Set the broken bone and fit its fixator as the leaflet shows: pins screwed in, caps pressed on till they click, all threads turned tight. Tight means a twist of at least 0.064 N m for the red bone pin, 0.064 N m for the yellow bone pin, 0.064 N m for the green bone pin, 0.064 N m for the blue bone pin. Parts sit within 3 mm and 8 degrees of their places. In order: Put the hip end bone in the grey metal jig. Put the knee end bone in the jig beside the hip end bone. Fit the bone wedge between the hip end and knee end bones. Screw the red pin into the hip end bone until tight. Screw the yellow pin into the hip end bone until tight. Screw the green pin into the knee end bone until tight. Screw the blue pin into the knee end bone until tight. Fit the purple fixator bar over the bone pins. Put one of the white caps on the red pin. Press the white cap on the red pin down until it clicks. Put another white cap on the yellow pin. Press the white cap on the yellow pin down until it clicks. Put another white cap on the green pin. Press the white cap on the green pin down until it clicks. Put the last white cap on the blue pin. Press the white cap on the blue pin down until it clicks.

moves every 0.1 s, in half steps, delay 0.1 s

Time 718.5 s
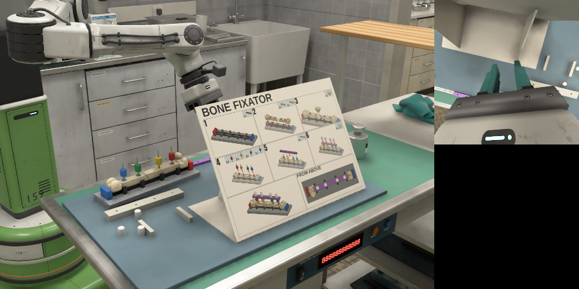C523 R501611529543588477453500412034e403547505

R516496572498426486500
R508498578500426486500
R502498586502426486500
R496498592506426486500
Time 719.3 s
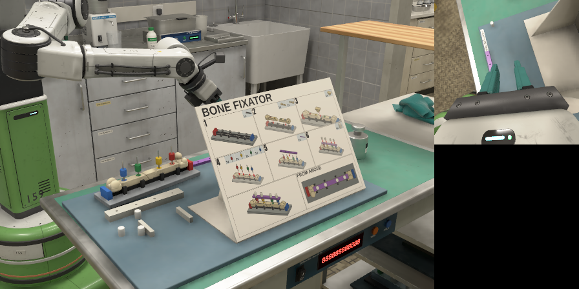C523 R504611566555576534552500415034e400557506

R490584584
R494598554
R496592526
R498570510
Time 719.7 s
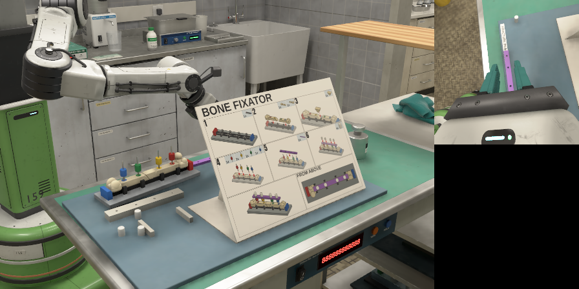C523 R502627584554574539559500419034e407569509

R498542502
hold
R500502498
hold
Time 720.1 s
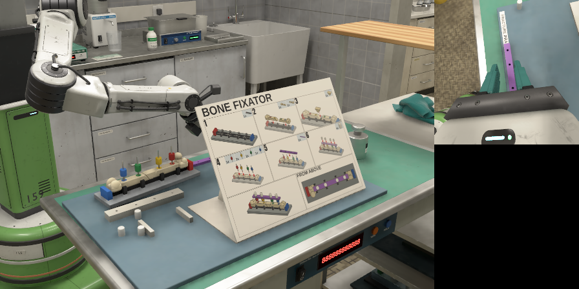C523 R502637585554574539559500419034e407575512

hold
hold
R500522496
R498544492
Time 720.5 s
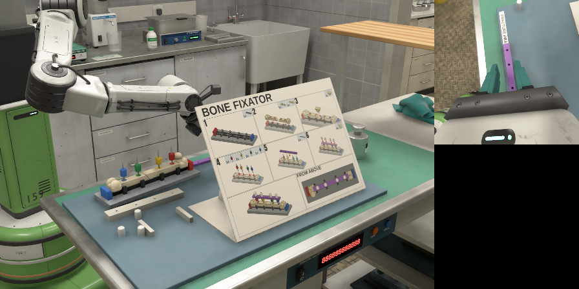C523 R502637585554574539559500419034e407575512

R498550492500502500500
R500542496
R500526500
hold
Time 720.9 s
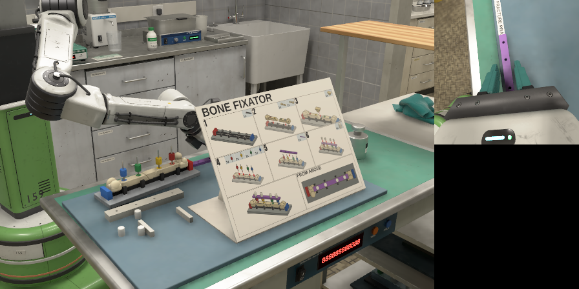C523 R502647584554575539558500419034e406580513

hold
R498500500500500500466
hold
hold
R500498500
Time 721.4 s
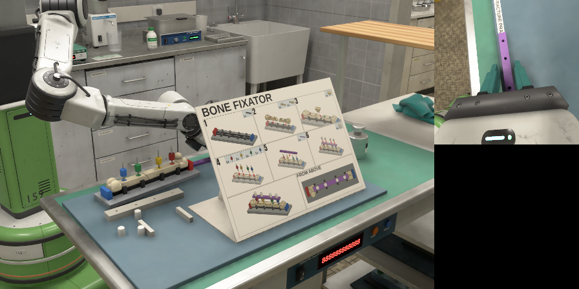C523 R502648584554574539558500419034e406580514

hold
hold
hold
hold
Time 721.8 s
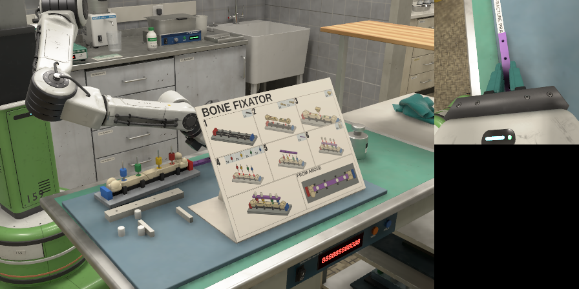C523 R502648584554575539558500419017e406580513

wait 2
R500484500
R500466500
R498442498
R492424492500498500500
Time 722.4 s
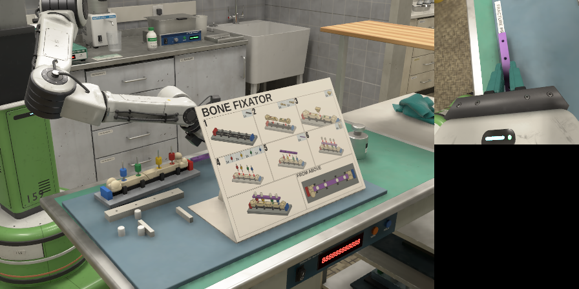C523 R502643584554575539558500419017e406579513

R476406478500496500500
R458402460500496500500
R436426438500494500500
R420456420500494500500
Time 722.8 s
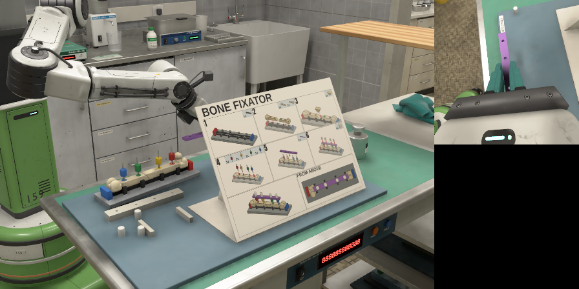C523 R495624577553575540560499420017e400566508

R412482410502494500500e360488511
R408494410502494502500e360510527
R408500410500494502500
R410500410500494500500
